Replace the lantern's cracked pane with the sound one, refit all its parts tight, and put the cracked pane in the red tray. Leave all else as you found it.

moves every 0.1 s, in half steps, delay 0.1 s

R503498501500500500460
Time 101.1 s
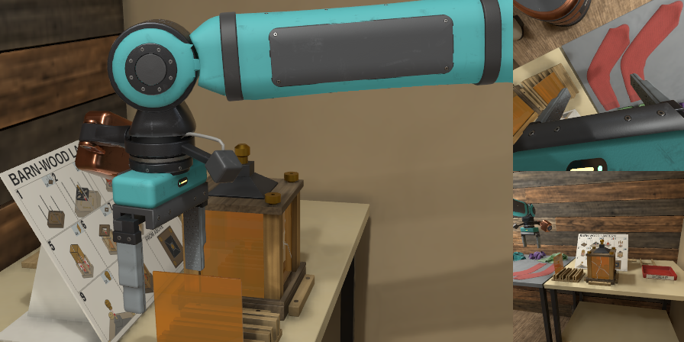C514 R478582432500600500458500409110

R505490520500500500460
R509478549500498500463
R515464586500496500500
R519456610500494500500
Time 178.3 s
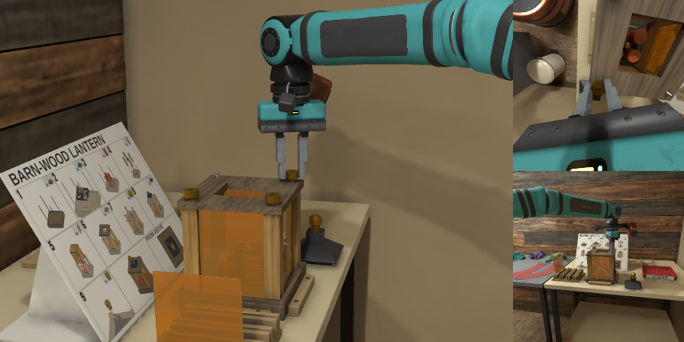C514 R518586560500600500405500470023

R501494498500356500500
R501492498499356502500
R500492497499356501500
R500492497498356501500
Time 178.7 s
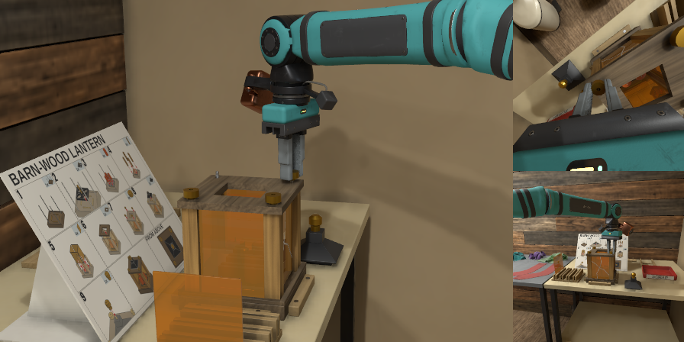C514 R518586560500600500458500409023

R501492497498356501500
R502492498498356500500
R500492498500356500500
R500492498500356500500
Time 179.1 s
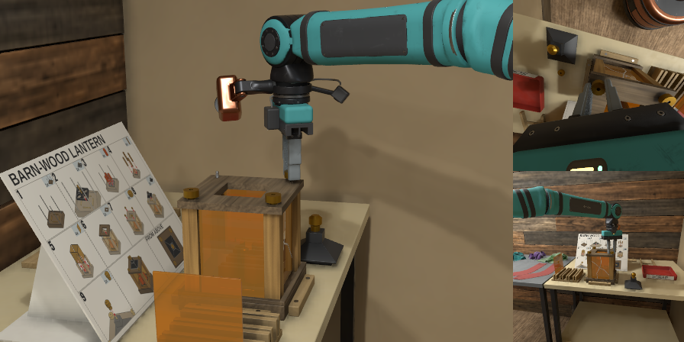C514 R518586560500600500529500404023

R501494498500356500500
R502496497498356499500
R502496496497356500500
R501496497498358501500
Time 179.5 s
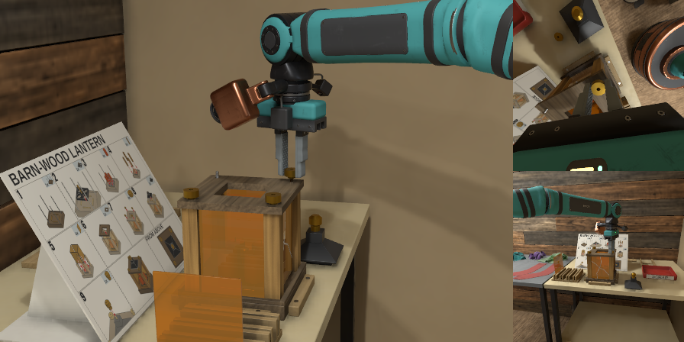C514 R518585560500600500594500467023

R501498497500364500500
R502498498500402500500
hold
hold
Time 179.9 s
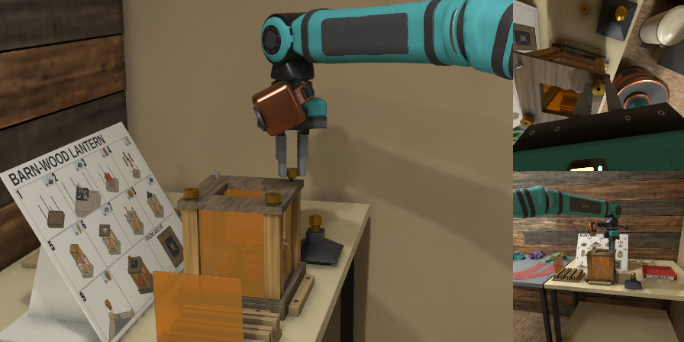C514 R518585560500600500597500526023

hold
hold
hold
R501476498
R501456498
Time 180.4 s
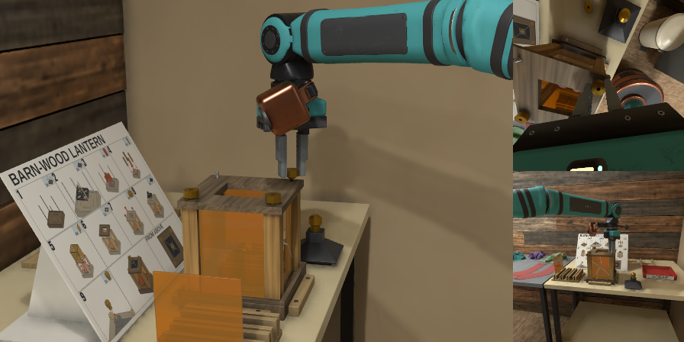C514 R518585560500600499596500529023

R499444504500510500500
R498448514500526500500
R494474542500556500500
R491502572500582500500
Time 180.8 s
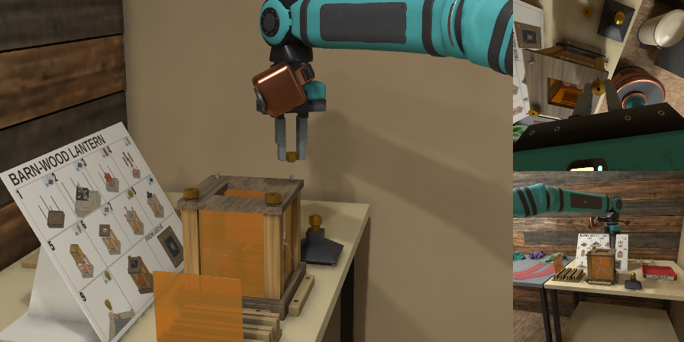C514 R518577563500600499599500516023

R488534593500604500500
R486552602502616500500
R488564599502620500500
R487572597502622499500
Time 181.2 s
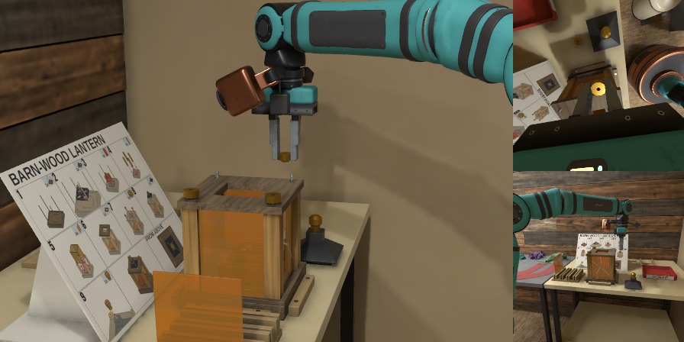C514 R515584579500600499589499455023

R489580591502622499500
R490586589503624500500
R490590583503624500500
R489594576503624499500
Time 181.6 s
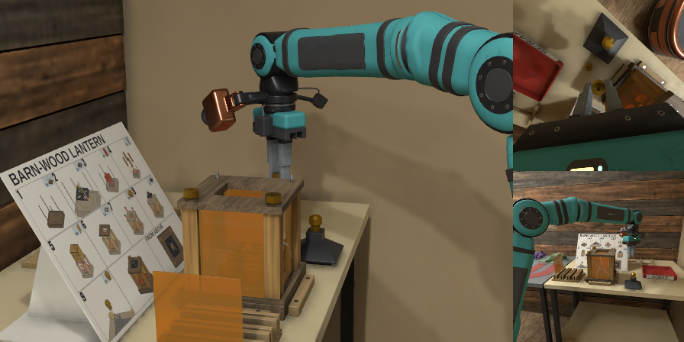C514 R513599594500600499538499408023

R491600570503624499500
R491604561502624500500
R494608550502622500500
R495608537502616500500
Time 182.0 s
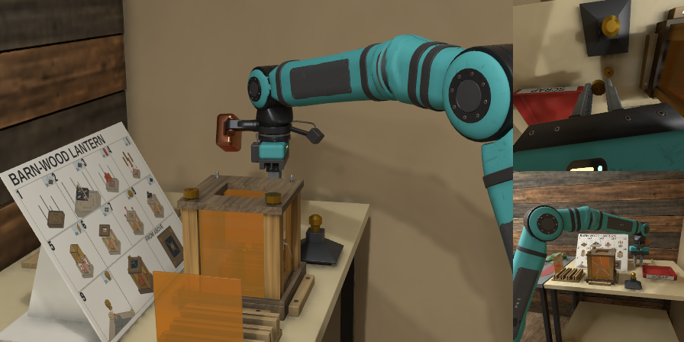C514 R512616605500600499468499405023

R499596521502592499500
R498580510502564499500
R501558502503534500500
R502542499
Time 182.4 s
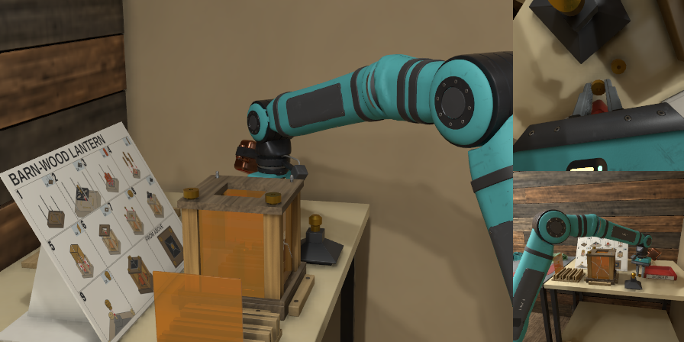C514 R511631608500600500431500428023

R501524499
R500510497
hold
hold
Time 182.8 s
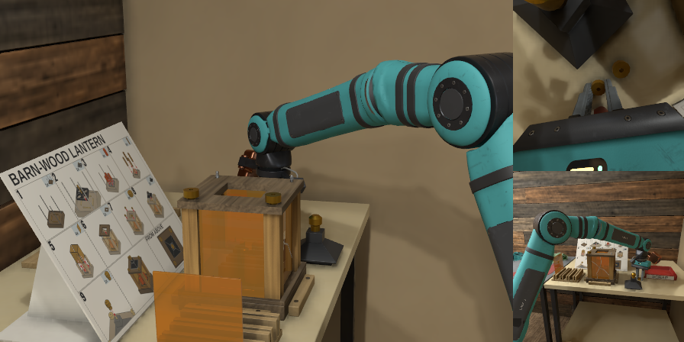C514 R511634608500600500430500429023

R500500497500500500515
hold
hold
R501496499
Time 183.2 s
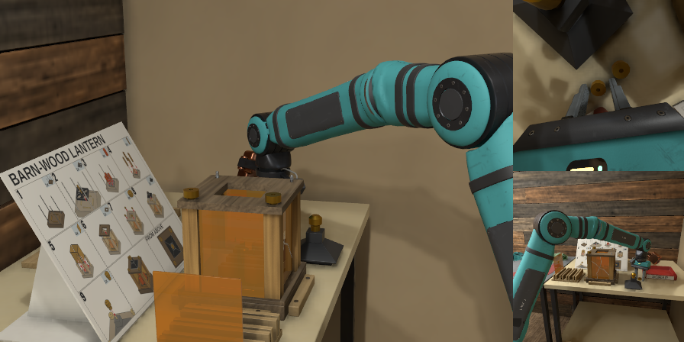C514 R511635608500600500430500429038

R501482499
R501458499500502500500
R500428494500516500500
R496400487500538500500
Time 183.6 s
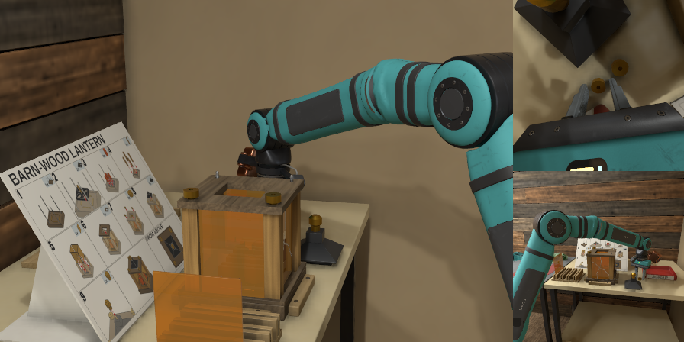C514 R511630608500600500428500431038

R490382476500558500500
R483372462500570500500
R476374448500574500500
R470382435500574500500
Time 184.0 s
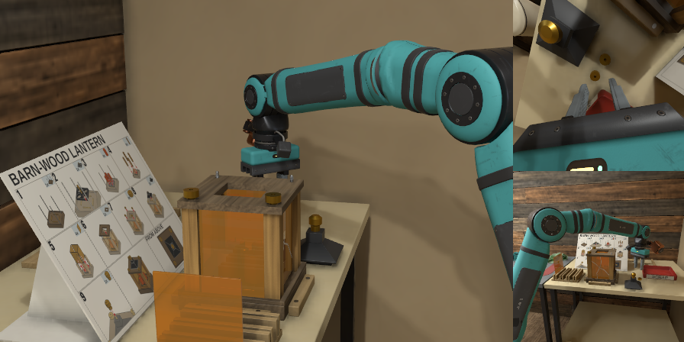C514 R509613605500600500410500456038

R466388427500574500500
R463394417500574500500
R460400411500576500500
R457408406500576500500
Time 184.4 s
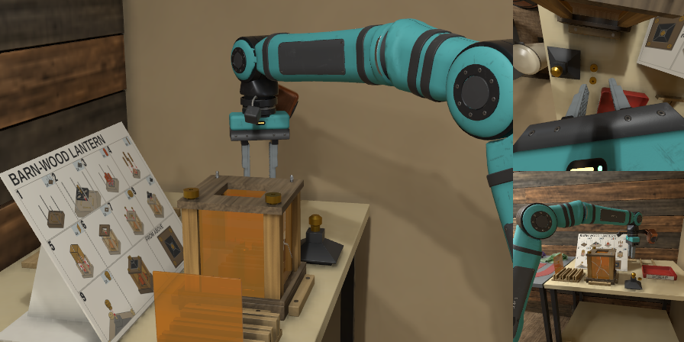C514 R503593591500600500400500503038

R455414401498576500500
R453420398498574500500
R451426393498574501500
R448432391500574500500
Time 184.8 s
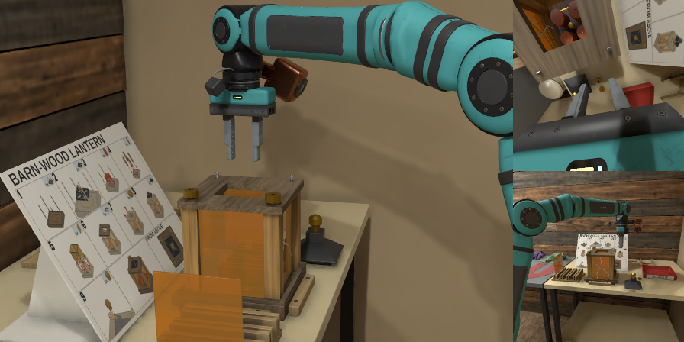C514 R496581577500600500408500540038

R446438388500576500500
R447448384499576498500
R445460380498576501500
R443476378499576501500
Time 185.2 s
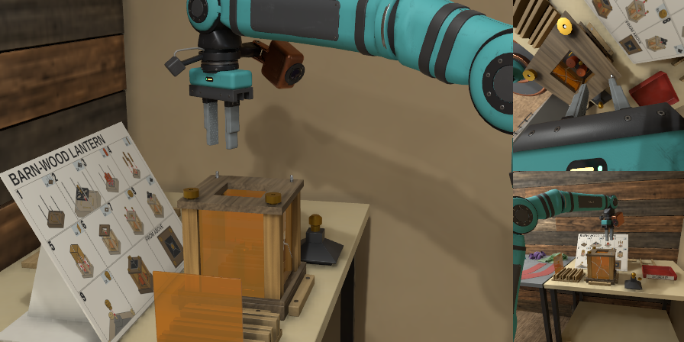C514 R487571559500600501434500575038

R447498386499572502500
R454524399498568499500
R466546424498558499500
R477554451498546499500
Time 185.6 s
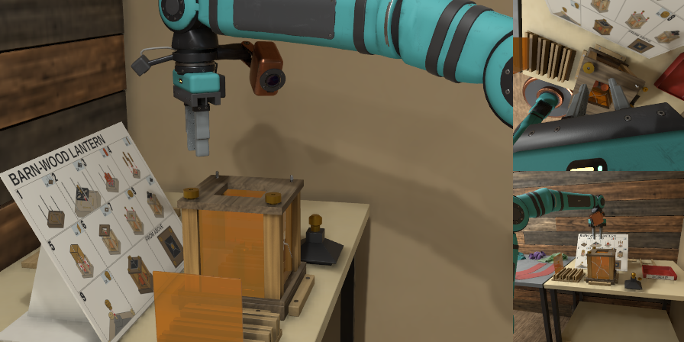C514 R478573539501600500473500596038

R490544475499532502500
R498526489
hold
hold
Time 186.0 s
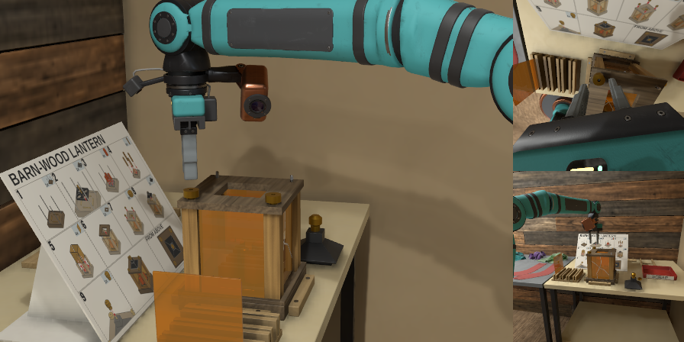C514 R476579536500600500487500599038

hold
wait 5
R502518500
R502538500
R502548500
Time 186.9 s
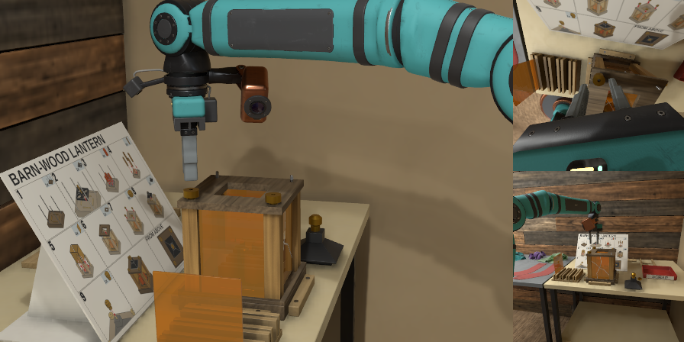C514 R476580536500600500487500599038

R502542498
R502526498
hold
hold
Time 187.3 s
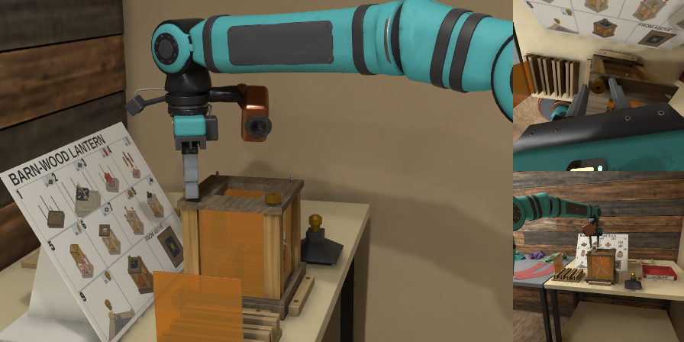C514 R476587536500600500487500599038

R502498498500500500475
hold
hold
hold
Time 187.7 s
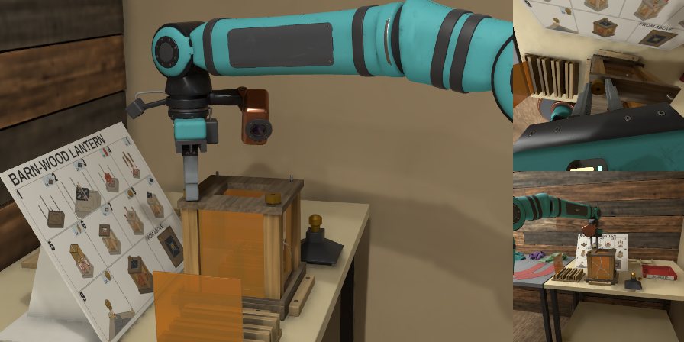C514 R476587536500600500487500599023

hold
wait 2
R500496498500456500500
R500496498500412500500
R500496498500376500500
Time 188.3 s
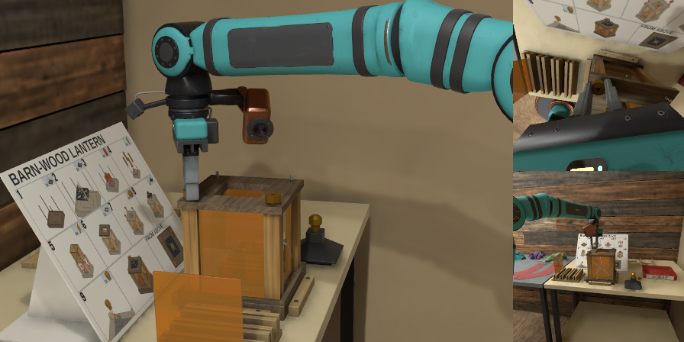C514 R476587536500600500469500595023

R501496498500366500500
R501496498500364500500
R501496498500362500500
R502496499500362500500
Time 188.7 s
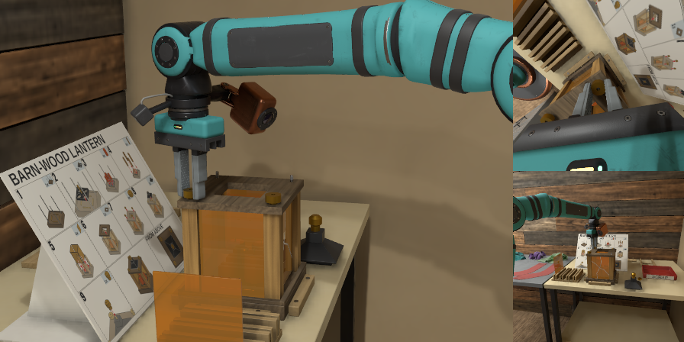C514 R476587536500600500416500554023

R502496499500362500500
R501496498500362500500
R502496498500362500500
R502496498500362500500
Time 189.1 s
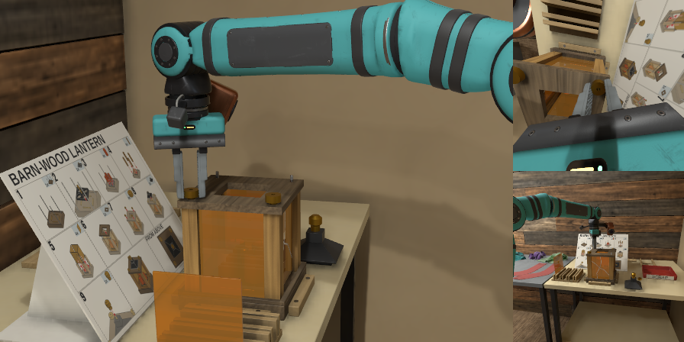C514 R476587536500600500403500478023

R503496499500362500500
R503496499500362500500
R503496497500362500500
R503496498500362500500
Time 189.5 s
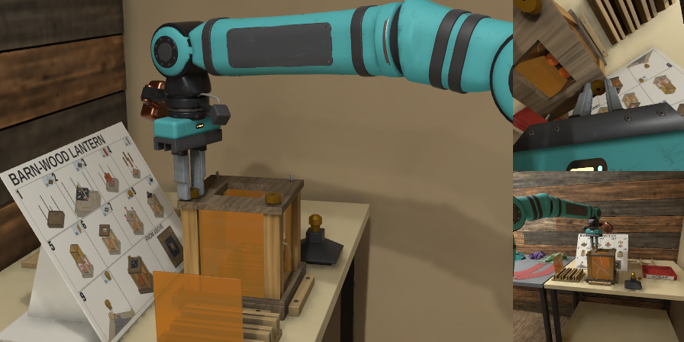C514 R476587536500600500457500410023

R504496498500362500500
R504496499500362500500
R504496500500362500500
R504496499500362500500
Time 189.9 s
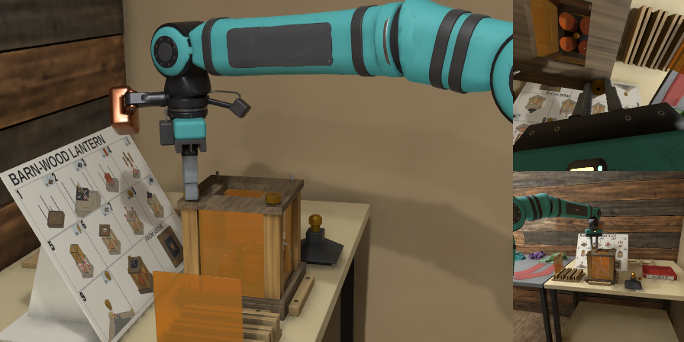C514 R476587536500600500524500403023

R503496499500362500500
R503496499500364500500
R503496500500364500500
R503496500500362500500
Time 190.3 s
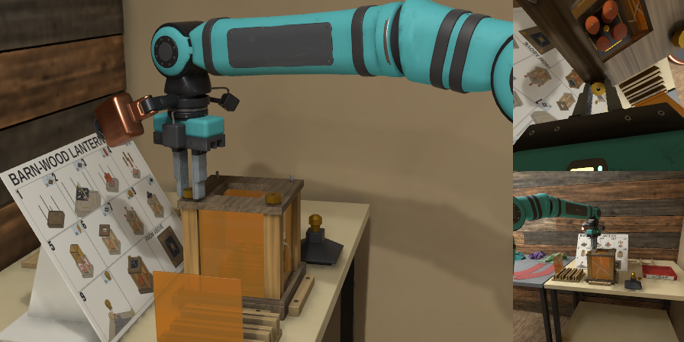C514 R476587536500600500591500458023

R503496501500362500500
R502496500500362500500
R502496500500370500500
R502496500500406500500
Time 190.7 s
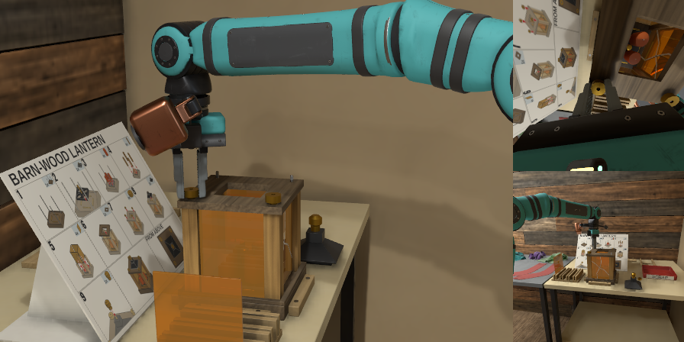C514 R476587536500600500597500526023

hold
R502496501500482500500
hold
hold
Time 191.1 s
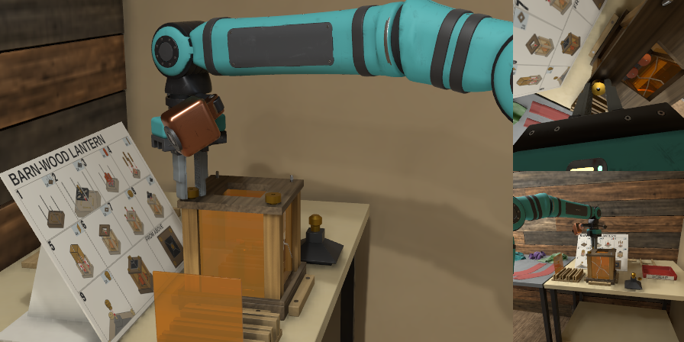C514 R476587536500600500584500555023

hold
R501498498500500500500
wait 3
R503496499500508500510
R502496501500522500500
R502496501500560500500
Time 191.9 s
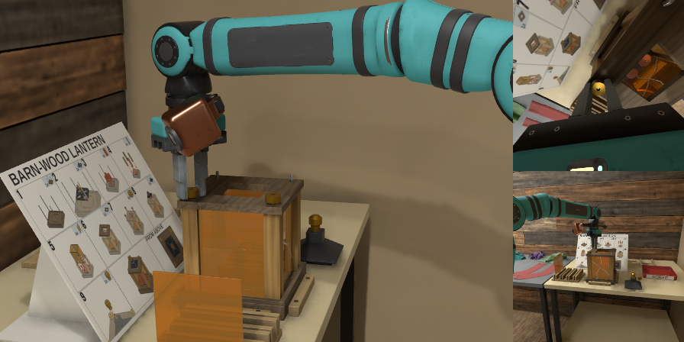C514 R476587536500600500584500555027

R501496498500598500500
R501496498500628500500
R501496496500640500500
R502498498500642500500
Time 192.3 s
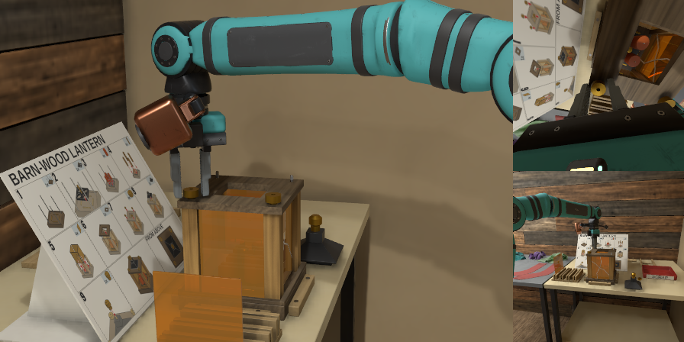C514 R476587537500600500600500502033

R502498498500642500500
R502498499500642500500
R501498497501644502500
R502498499501644502500
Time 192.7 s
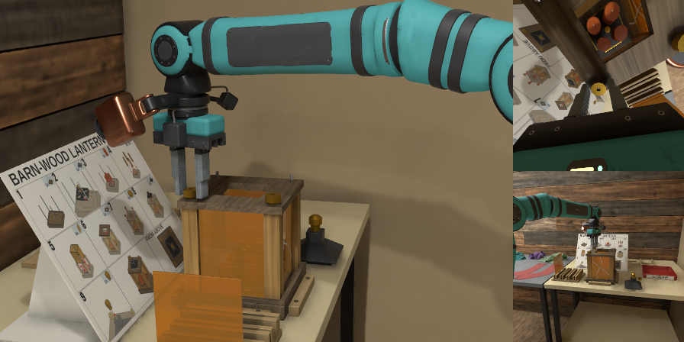C514 R476587537501600499570499428033

R502498497502644501500
R501496498500642500500
R500496498500642500500
R500496498500642498500
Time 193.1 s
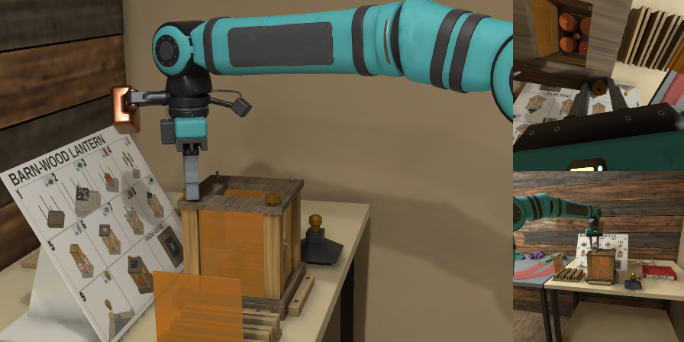C514 R476587536500600499494499400033

R502498498502642498500
R501498497502644499500
R502498499502644499500
R501496499500644500500
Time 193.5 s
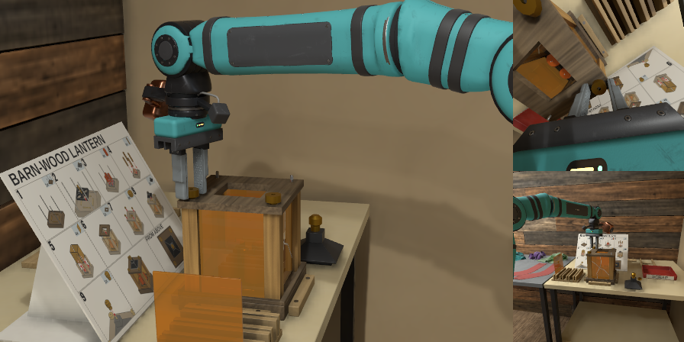C514 R476587537500600500423500436033

R501498498500642500500
R501498498501642498500
R503498496500642498500
R502498498500642498500
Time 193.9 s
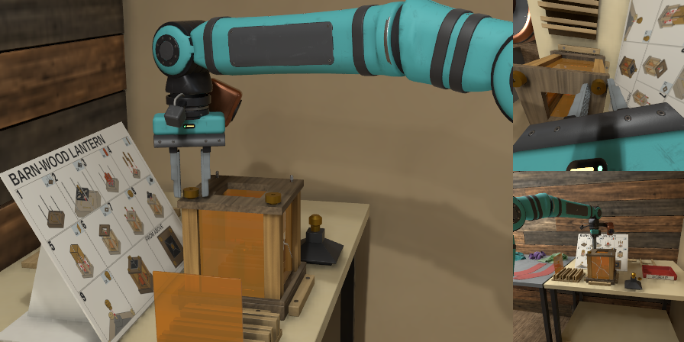C514 R476587537500600500400500503033

R501498498500642500500
R501496497500642500500
R500496497500644500500
R501496498498644499500
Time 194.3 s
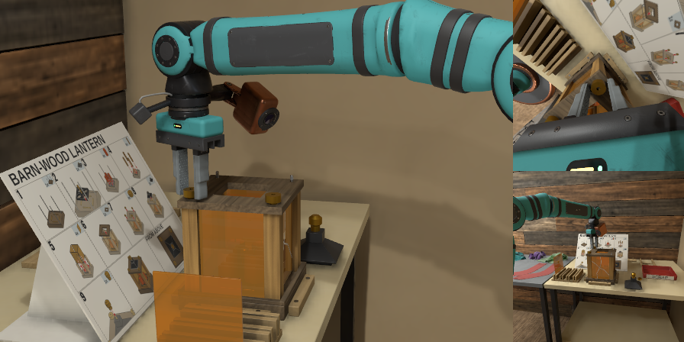C514 R476587536500600500442500582033

R501498498498638499500
R500498500500606500500
R502498498500566500480
R502498498500522500500
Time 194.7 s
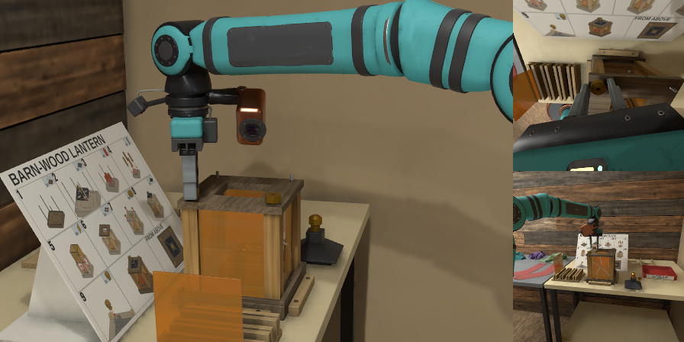C514 R476587537500600500511500599033

R502498498500484500500
R502498498500436500500
R502498498500396500500
R502498498500370500500
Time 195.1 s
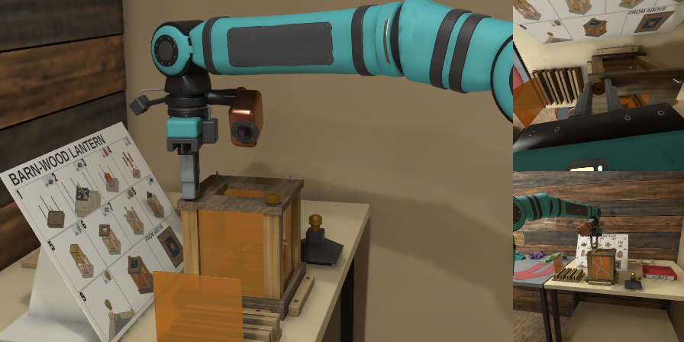C514 R476587536500600500499500600023

R502498498500360500500
R502498499500358500500
R503498499500356500500
R501498498500356500500
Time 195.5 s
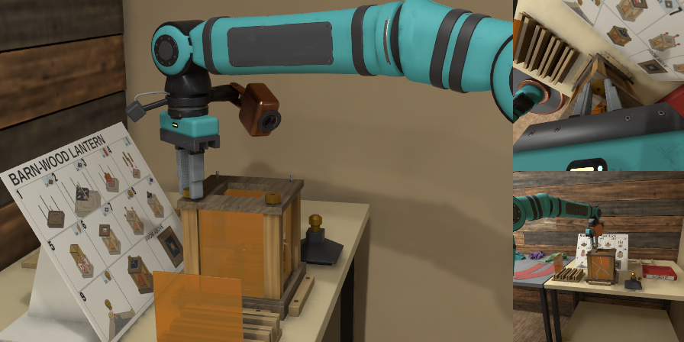C514 R476587536500600500428500569023

R502498499500356500500
R502498499500356500500
R501498498500356500500
R502498498500356500500
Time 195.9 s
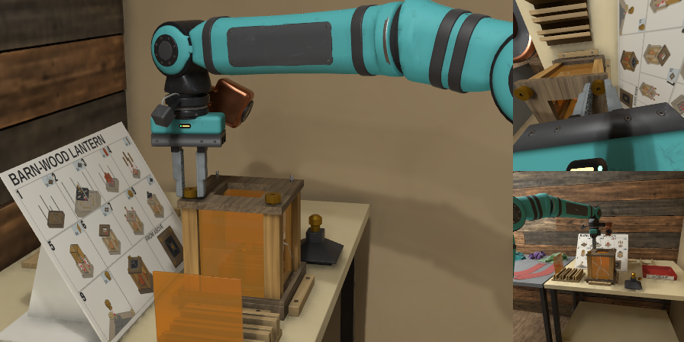C514 R476587536500600500400500503023

R502498498500356500500
R503498499500356500500
R503498499500356500500
R503498497499356501500
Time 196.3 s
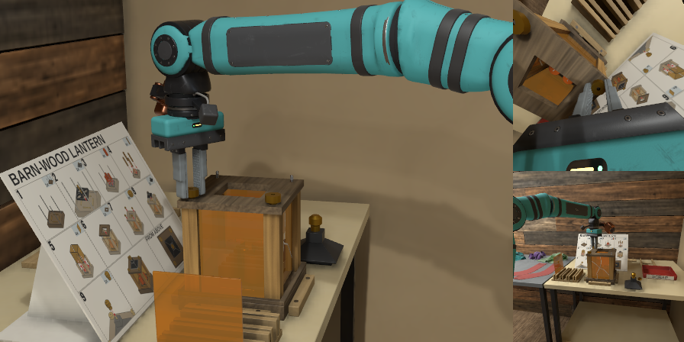C514 R476587536500600500438500422023

R503496498498356501500
R504496499498356501500
R502496498500356500500
R502496498500356500500
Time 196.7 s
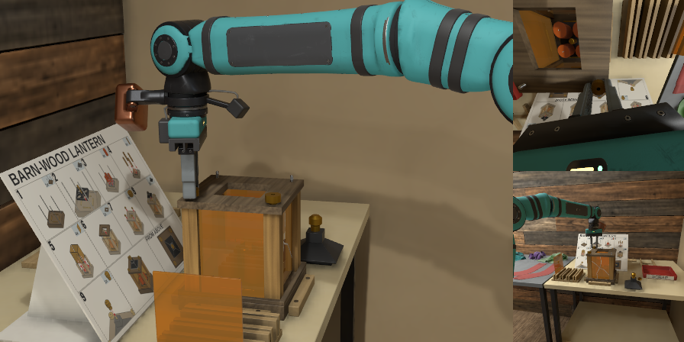C514 R476587536500600500516500401023

R502496499500356500500
R503496499500356500500
R503496500499356502500
R502496499498358501500
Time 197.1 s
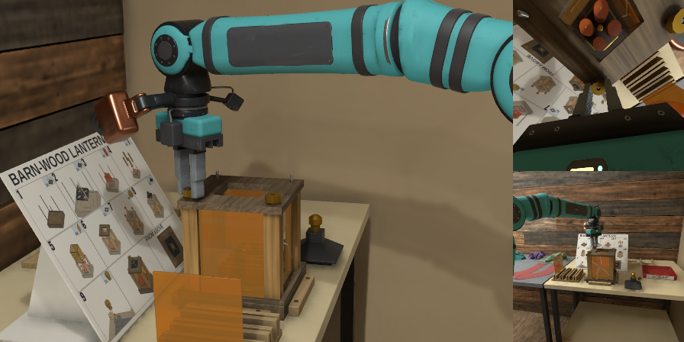C514 R476587536500600500584500445023

R502496499500358500500
R502496499500356500500
R502496498500364500500
R502496498500402500500
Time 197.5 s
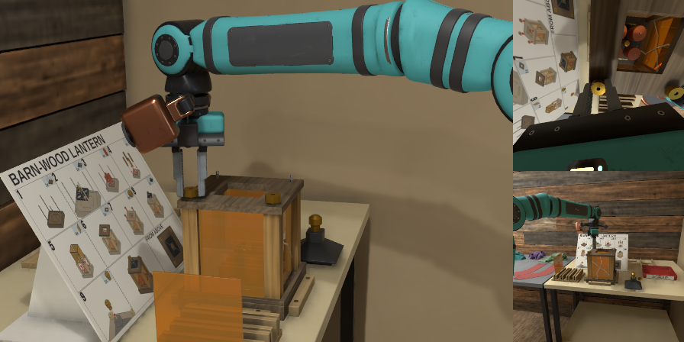C514 R476587536500600500597500524023

R503496499500446500500
hold
hold
hold
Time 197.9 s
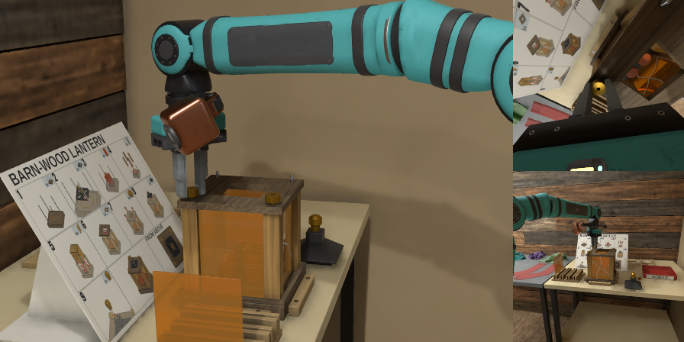C514 R476587536500600500584500554023

hold
R503496499500508500510
R503496499500522500500
R503496499500558500500
R501498498500598500500
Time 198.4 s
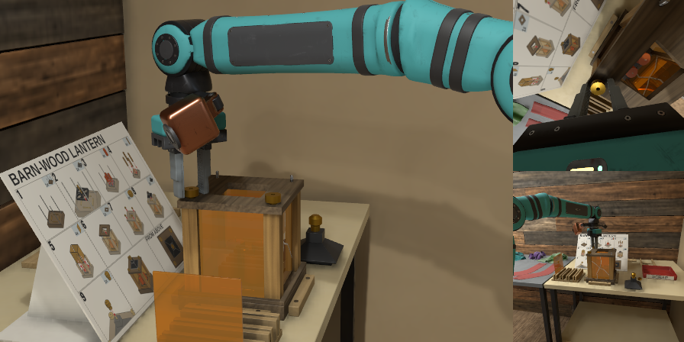C514 R477586537500600500587500549033

R501500498501628498500
R501498498500640500500
R500498498500642500500
R502496498500642500500
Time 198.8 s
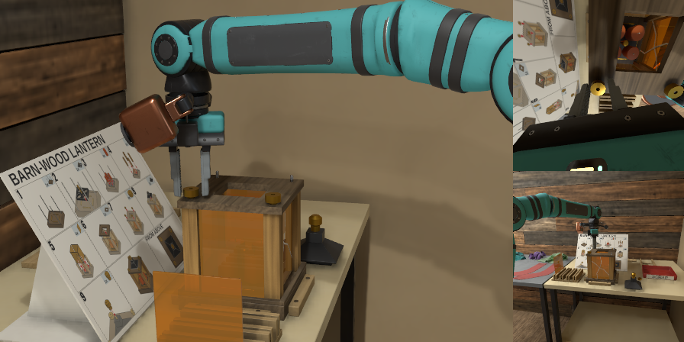C514 R476587537501600500598499481033

R501498498500642500500
R501498497501642502500
R500498497503642500500
R502496497503644500500
